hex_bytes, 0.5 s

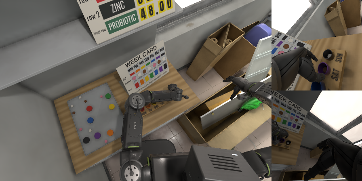R 473 638 273, 0 100 0, -6 0 100, 81, tips 13 -10 103, 18 89 104, 3 90 105, -11 90 102, -24 88 86. L 261 937 386, 0 100 0, -13 0 -99, 28, tips 12 -11 104, 13 -68 106, 6 -36 63, -8 -34 56, -18 -33 50. Base. Camera 1009, -2 92 39, 100 3 0

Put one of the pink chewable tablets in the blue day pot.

8008008008008008000008008008008008008008008008008008008008008008006AE8DC7C57FA7FD7A6A6D800800800800800800800800800800800800800800800800800800
